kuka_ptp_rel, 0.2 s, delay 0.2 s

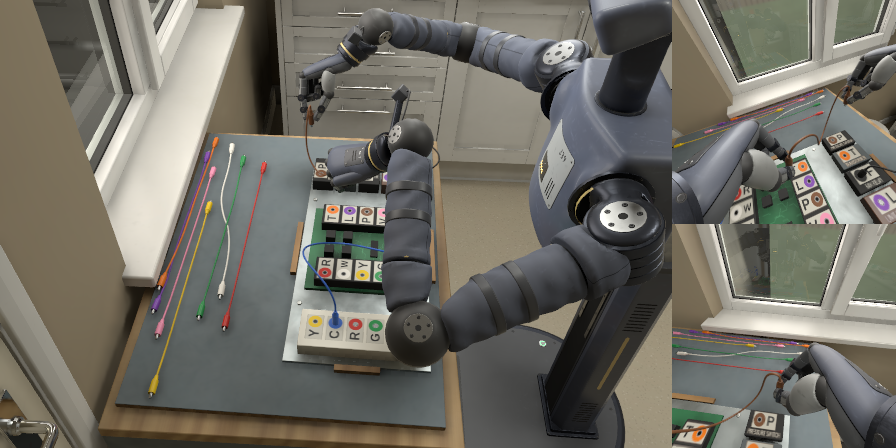R joints 56 57 -40 112 64 -71 66, 576 -222 176, 10 52 -85, 98 -20 -1, 0, tips 15 38 124, 16 59 126, 7 45 63, -10 43 56, -22 42 51. L joints 72 26 -62 121 48 -88 90, 487 -30 176, 0 -44 -90, -100 2 -1, 0, tips 14 -35 125, 16 -56 127, 7 -45 62, -10 -43 56, -22 -42 51. Torso joints 631. Base. Camera 445 889 977, 5 -70 -71, -100 -8 1

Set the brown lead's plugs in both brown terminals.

R: PTP_REL {A1 -2.96, A2 -0.43, A3 -1.20, A4 1.71, A5 -3.93, A6 1.60, A7 2.38}
L: PTP_REL {A1 -3.28, A2 -0.35, A3 -2.18, A4 1.05, A5 -4.25, A6 1.50, A7 1.58}
L: GRIP(0.0)
